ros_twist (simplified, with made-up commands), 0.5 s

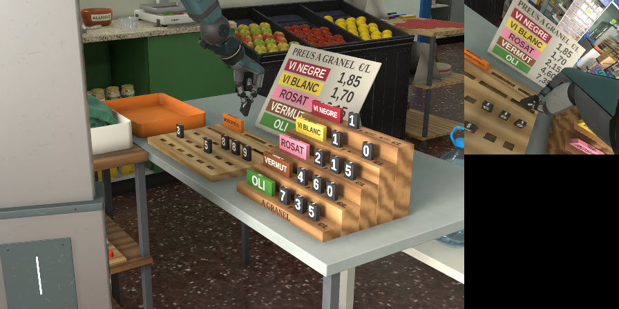R 353 -531 969, 14 3 -99, 28 -96 1, 0, tips 15 36 125, 16 59 126, 7 44 64. Base. Camera -1323 -152 1398, 93 -18 -33, -20 -98 -1

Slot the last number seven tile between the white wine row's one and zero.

twist: {linear: {x: -0.213, y: -0.096, z: 0.060}, angular: {x: -0.14, y: 0.25, z: -0.01}}
gripper: {position: 0.000}
thumb: {thumb_x: 0.000, thumb_y: 0.000, thumb_z: 0.000}
index: {index_x: 0.000, index_y: 0.000, index_z: 0.000}
middle: {middle_x: 0.000, middle_y: 0.000, middle_z: 0.000}
cmd_vel: {linear: {x: 0.000, y: 0.000}, angular: {z: 0.000}}
